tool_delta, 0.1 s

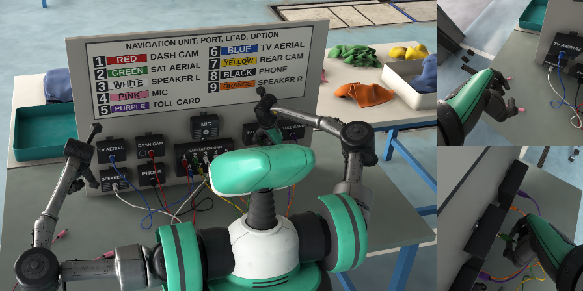R 176 1093 1575, -46 87 18, 88 42 23, 2, tips 18 34 106, 18 57 108, 7 46 62, -10 43 56, -22 42 51. L -348 1024 1244, 37 91 20, 87 -26 -41, 10, tips 17 -29 106, 17 -65 108, 6 -44 74, -10 -40 66, -22 -40 59. Base. Camera 1272, 2 57 82, 100 -3 0

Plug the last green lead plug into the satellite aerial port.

R505499502500500500498t502510495i502490495m500500499r500500500l501499501 L500500500500500500501t500500500i500499501m500500500r500500500l500500500 B500500500
